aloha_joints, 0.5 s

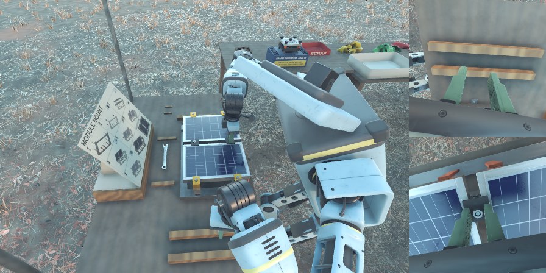R joints 131 42 -98 133 97 -84 -100, 362 -148 929, 0 0 -100, -17 99 0, 21. L joints 100 73 -51 132 100 -109 -31, 365 331 988, 1 0 -100, 100 1 1, 34. Torso joints 380. Base. Camera 405 607 1643, 8 -72 -69, -99 -10 0
[1.747, 1.274, -0.885, 2.304, 1.744, -1.898, -0.540, 0.31, 2.295, 0.736, -1.706, 2.315, 1.701, -1.471, -1.749, 0.19, 0.380, 0.000, 0.000, 0.000]

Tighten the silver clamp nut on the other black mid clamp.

[1.748, 1.273, -0.884, 2.304, 1.746, -1.900, -0.539, 0.31, 2.280, 0.740, -1.689, 2.315, 1.699, -1.484, -2.269, 0.06, 0.379, 0.000, 0.000, 0.000]
